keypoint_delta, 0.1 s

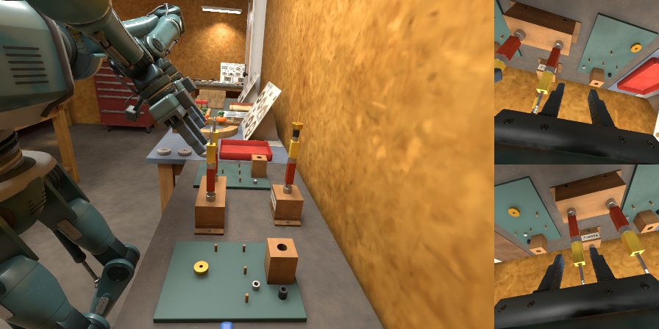R -90 188 522, 60 80 4, -7 0 100, 45. L -116 179 684, 60 80 6, -9 0 100, 41. Base. Camera 1203, 3 40 92, 100 -7 0

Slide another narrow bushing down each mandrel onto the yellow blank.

R473490470502500507496500506 L520513512503500494499500494 B500500500
